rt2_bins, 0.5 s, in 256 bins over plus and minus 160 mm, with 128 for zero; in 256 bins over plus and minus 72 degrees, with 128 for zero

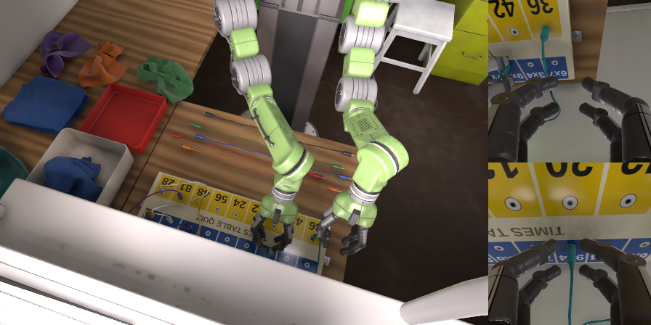R 660 110 77, 52 0 -86, 1 100 0, 23, tips 18 -20 147, 18 19 147, -18 19 147, -18 -19 147. L 637 265 163, 46 -5 -89, 12 99 1, 26, tips 18 21 147, 18 -21 146, -18 -21 147, -18 21 147. Base. Camera 911 99 942, -46 -13 -88, -30 95 2

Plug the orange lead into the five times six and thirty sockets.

0 98 116 171 122 134 134 202 128 128 128 128 128 128 128 128 128 128 128 128 119 129 127 129 129 127 202 128 128 128 128 128 128 128 128 128 128 128 128 128 128 128
